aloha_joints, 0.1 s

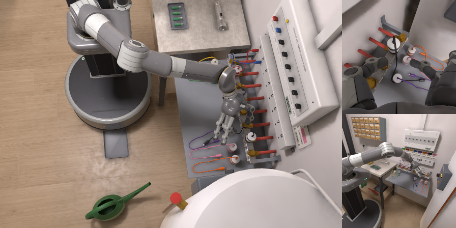R joints -26 63 55 79 89 -62 14, 590 645 167, 66 33 -68, 48 -88 4, 53, tips 0 -39 161, 30 124 157, 0 37 164, -30 125 156. Torso joints 736. Base. Camera 955 191 1597, -30 9 -95, 11 99 6
[-0.455, 1.106, 0.964, 1.374, 1.560, -1.084, 0.252, 0.35, 0.000, -0.039, 0.161, 0.030, 0.124, 0.157, 0.000, 0.037, 0.164, -0.030, 0.125, 0.156, 0.736, 0.000, 0.000, 0.000]

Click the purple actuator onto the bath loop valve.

[-0.337, 1.097, 0.995, 1.517, 1.469, -0.937, 0.140, 0.35, 0.000, -0.039, 0.162, 0.030, 0.124, 0.157, 0.000, 0.038, 0.164, -0.030, 0.124, 0.157, 0.736, 0.000, 0.000, 0.000]
